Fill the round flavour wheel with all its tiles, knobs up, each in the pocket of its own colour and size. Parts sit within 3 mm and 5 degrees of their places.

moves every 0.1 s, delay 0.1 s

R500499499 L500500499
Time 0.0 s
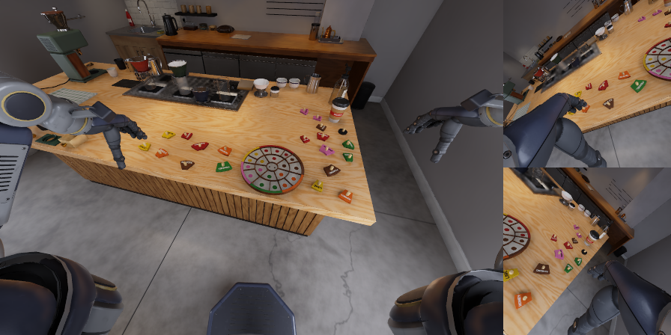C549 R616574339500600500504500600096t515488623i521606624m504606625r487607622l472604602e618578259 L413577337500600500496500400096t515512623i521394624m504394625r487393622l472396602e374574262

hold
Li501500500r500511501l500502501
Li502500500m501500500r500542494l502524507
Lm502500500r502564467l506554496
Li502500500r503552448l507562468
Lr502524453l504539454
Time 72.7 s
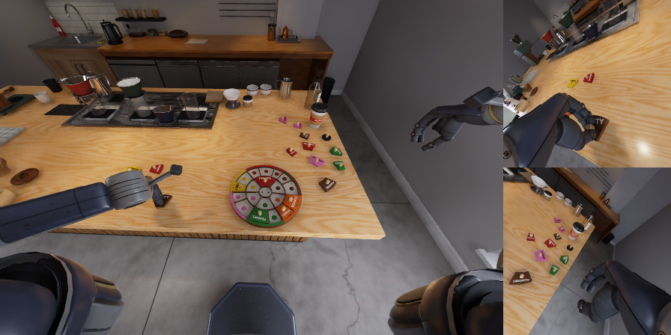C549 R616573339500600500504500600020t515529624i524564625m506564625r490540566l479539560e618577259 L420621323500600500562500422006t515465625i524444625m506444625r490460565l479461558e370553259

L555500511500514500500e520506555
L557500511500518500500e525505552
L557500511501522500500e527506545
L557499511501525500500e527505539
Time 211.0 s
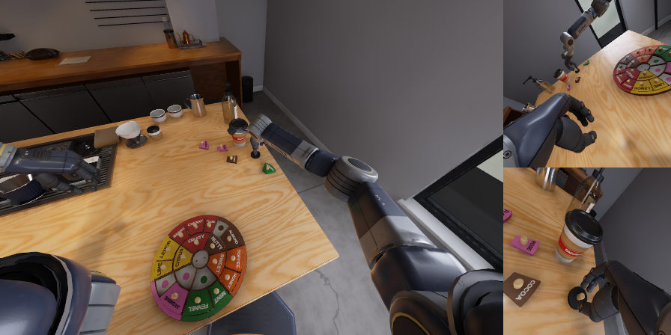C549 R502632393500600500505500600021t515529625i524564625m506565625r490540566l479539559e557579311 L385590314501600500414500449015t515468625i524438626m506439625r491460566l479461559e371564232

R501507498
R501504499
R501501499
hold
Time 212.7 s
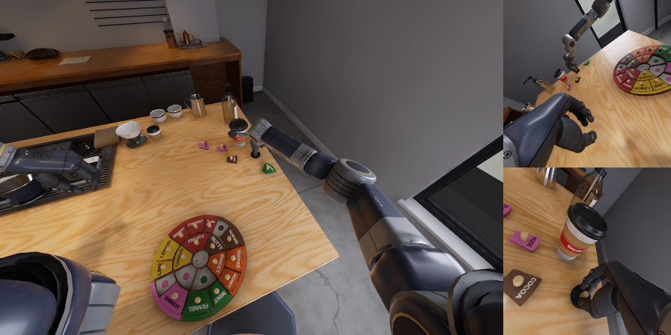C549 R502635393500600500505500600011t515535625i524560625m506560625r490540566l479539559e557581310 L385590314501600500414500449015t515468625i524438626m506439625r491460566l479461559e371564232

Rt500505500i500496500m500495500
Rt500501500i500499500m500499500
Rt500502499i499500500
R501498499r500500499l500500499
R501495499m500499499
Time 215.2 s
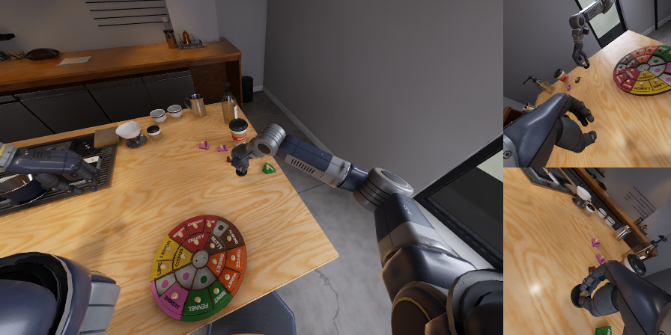C549 R486621354500600500427500569007t515537625i523558626m507558625r490540565l478539558e576583304 L385590314501600500414500449015t515468625i524438626m506438625r491460566l479461559e371564232

R479500444500467500500e500503499
R480499444499467500500e496500502
R480499445499467500500e491502503
R479500445499467500500e485503504
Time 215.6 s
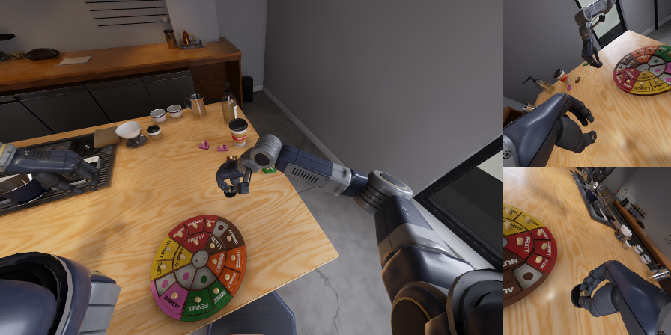C549 R477621329500600501403500525007t515537625i523558626m507558625r490540565l478539558e576585304 L385590314501600500414500449015t515468625i524438626m506438625r491460566l479461559e371564232

R479500444499467500500e481501506
R480500445499467500500e477500507
R481501445500467500500e472501507
R480502446500467501500e468502506
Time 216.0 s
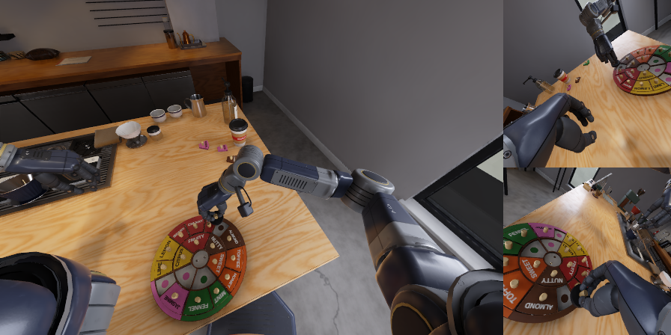C549 R467622305500600500403500474007t515537625i523559626m507557625r490540565l478539558e568586306 L385590314500600500414500449015t515468625i524438626m506438625r491460566l479461559e371564232

R481504448499468500500e464501505
R484505454499470500500e464500504
R489504467500479500500
R494502481500488500500
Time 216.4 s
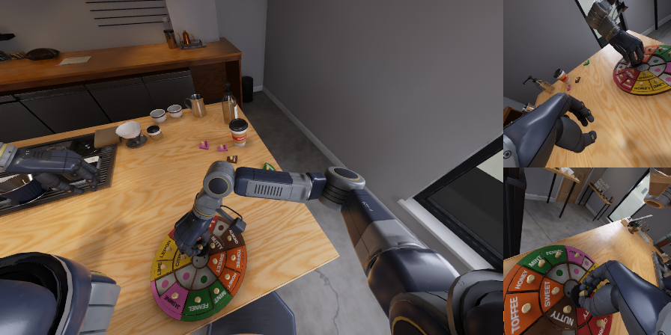C549 R459624284500600500426500433007t515537625i523559626m507557625r490540565l478539558e553586309 L385590314500600500414500449015t515468625i524438626m506438625r491460566l479461559e371564232

R498501491500495501500
R501500497500499501500
hold
hold
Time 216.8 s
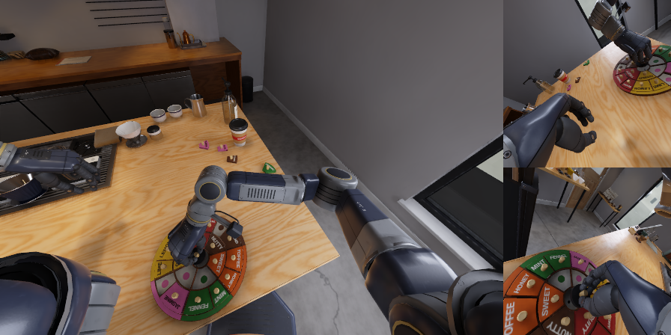C549 R458624281500600500431500428007t515537625i523559626m507557625r490540565l478539558e549586309 L385590314500600500414500449015t515468625i524438626m506438625r491460566l479461559e371564232

hold
hold
hold
hold
hold
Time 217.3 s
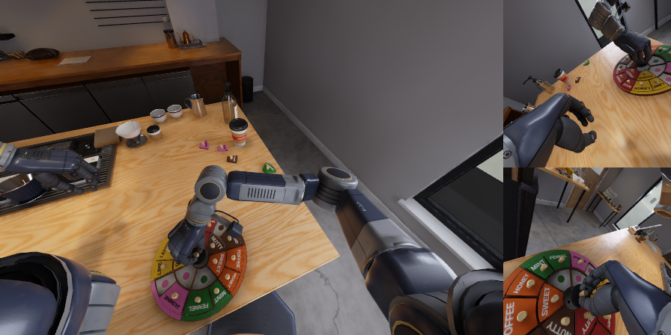C549 R458624281500600500431500428007t515537625i523559626m507557625r490540565l478539558e549586309 L385590314501600500414500449015t515468625i524438626m506439625r491460566l479461559e371564232

hold
R502501499
R502503499
R502507499
R502509499
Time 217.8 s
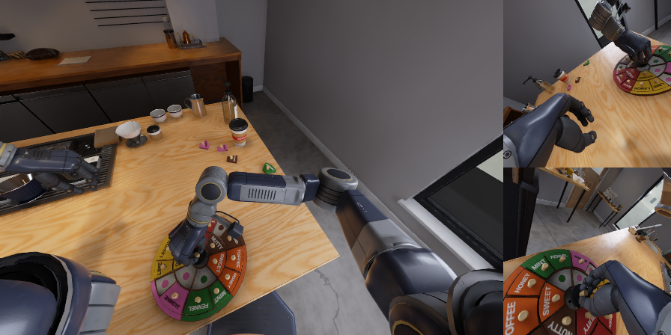C549 R458625281500600500431500428007t515537625i523559626m507557625r490540565l478539558e549586308 L385590314501600500414500449015t515468625i524438626m506438625r491460566l479461559e371564232

R502509499
R501509499
R501508499
R501506499
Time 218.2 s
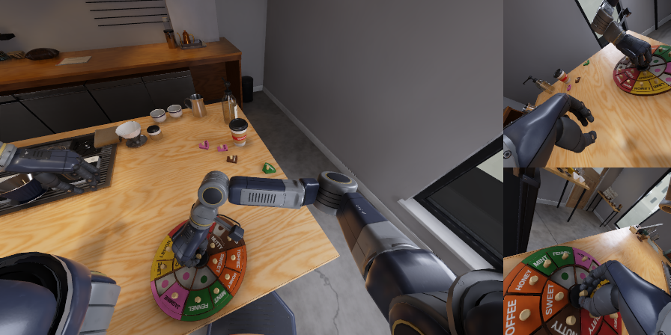C549 R458630281500600500431500428007t515537625i523559626m507557625r490540565l478539558e550589307 L385590314500600500414500449015t515468625i524438626m506438625r491460566l479461559e371564232

R501505499
R501504499
R501504499
hold
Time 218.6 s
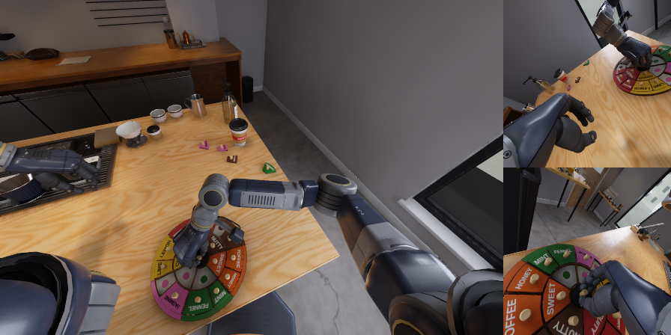C549 R458632281500600500431500428007t515537624i524559626m507557625r490540565l478539558e550590307 L385590314501600500414500449015t515468625i524438626m506439625r491460566l479461559e371564233

hold
R501500499
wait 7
R501500499t500501500i500499500m499500500
Rt500501500i500500501m500499500
Rt500498500i500502500m500502500
Rt500497500i500504500m501503500
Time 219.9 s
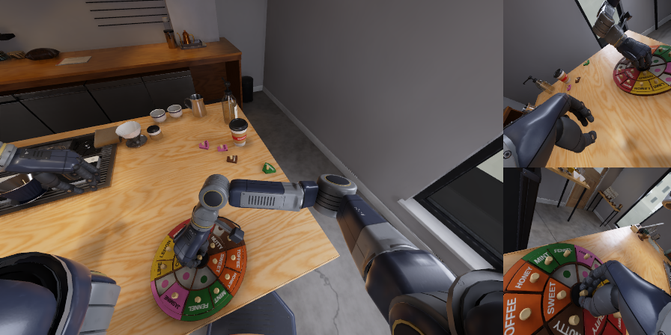C549 R458632281500600500431500428007t515537625i524559626m506557625r490540565l478539558e550590306 L385590314500600500414500449015t515468625i524438626m506439625r491460566l479461559e371564233

Rt500496500m500504500
Ri500503500
Rt500497500i500503500
hold
Rt500498500i500502500
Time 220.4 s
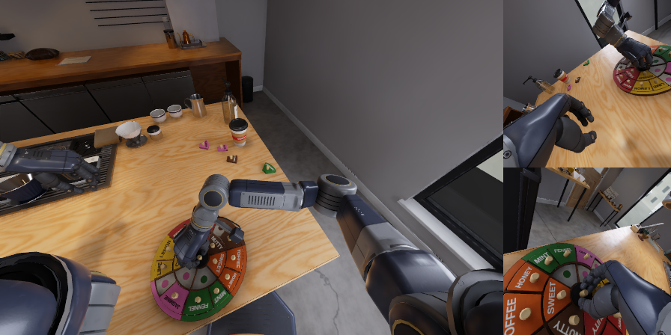C549 R458632281500600500431500428014t515533624i523563626m506561625r490540565l478539558e550590306 L385590314501600500414500449015t515468625i524438626m506439625r491460566l479461559e371564232

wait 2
Ri500501500
hold
R501498499t501495500i500504500m500503500r500500501
R501494499t501494500i500502500l500500501
R501487498t500497500i500499500m500503500e498491504
R501481498
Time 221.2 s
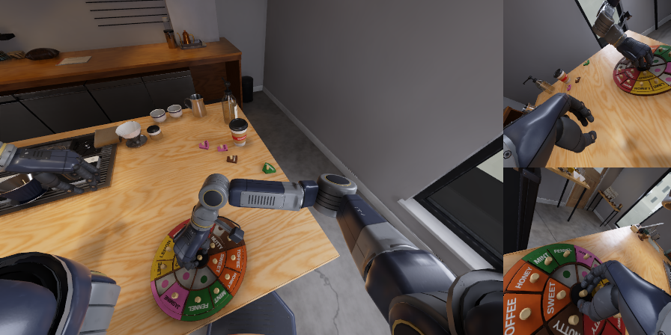C549 R458631281500600500431500428022t515528624i523567626m506563625r490540565l478539559e550590307 L385590314501600500414500449015t515468625i524438626m506438625r491460566l479461559e371564232

R502481503t500502500
R503486511500501500500l501500500
R504491524500505500500t500501500
R507496540500508500500e511495502
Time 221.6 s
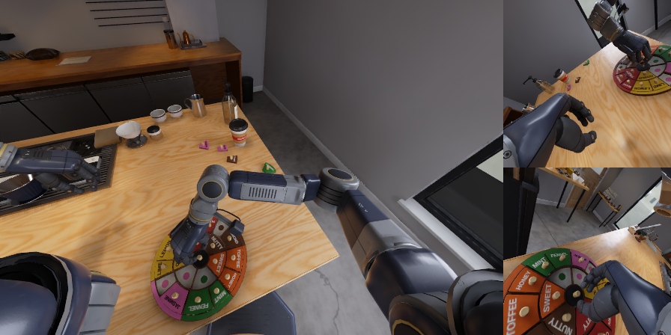C549 R459624283500600500430500428021t515529624i523565626m506565625r490540566l478539559e550586309 L385590314501600500414500449015t515468625i524438626m506439625r491460566l479461559e371564233

R509499550500512500500e513495502
R509500554500516500500e513496501
R509500555500520500500e513497500
R509499555501524500500e512496500
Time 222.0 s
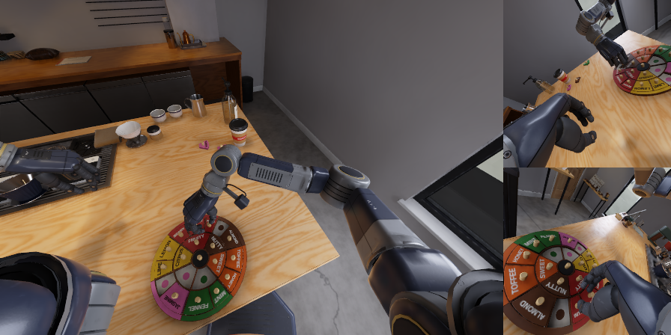C549 R462623304500600499418500442021t515529624i523565626m506565625r490540566l479539559e556584309 L385590314500600500414500449015t515468625i524438626m506438625r491460566l479461559e371564232

R509499555501527500500e511495501
R508500554500529500500e509495501
R508500554500529500500e506495501
R509499555501529500500e503493502
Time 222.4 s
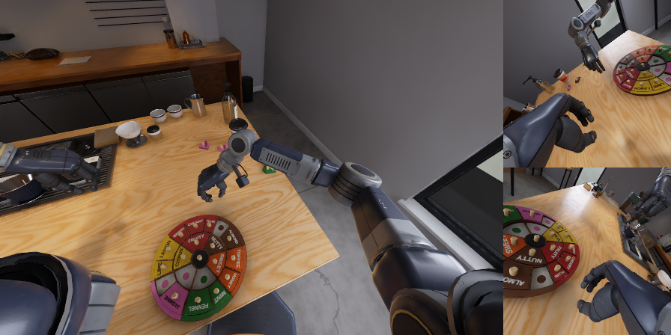C549 R465623329500600499402500479021t515529624i523565626m506565625r490540566l479539559e561582309 L385590314500600500414500449015t515468625i524438626m506438625r491460566l479461559e371564232

R509499555501529500500e499492503
R509499554501528500500e494492504
R508500554501525500500e489491504
R508502554501521500500e482491505
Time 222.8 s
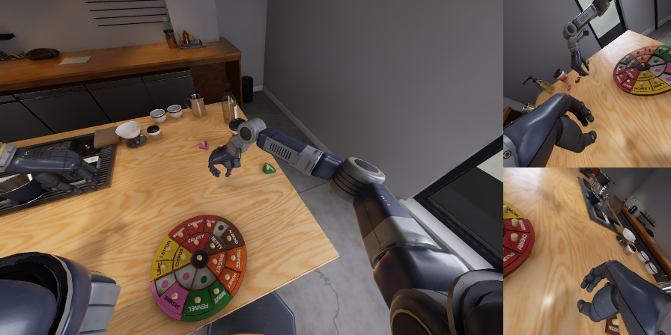C549 R469623354500600499403500523021t515529624i523565626m506565625r490540566l479539559e561579310 L385590314500600500414500449015t515468625i524438626m506439625r491460566l479461559e371564232

R508504553501517500500e476491505
R507507550501514500500e470492504
R505507540501510500500e469492502
R504506524501505500500
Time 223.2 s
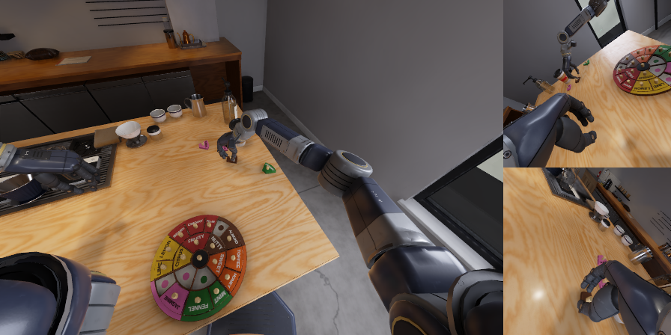C549 R473625379500600499413500550021t515529624i523565626m506565625r490540566l479539559e551575312 L385590313500600500414500449015t515468625i524438626m506438625r491460566l479461559e371564232

R502502511501502500500
R501500503
hold
R501500498501500500500
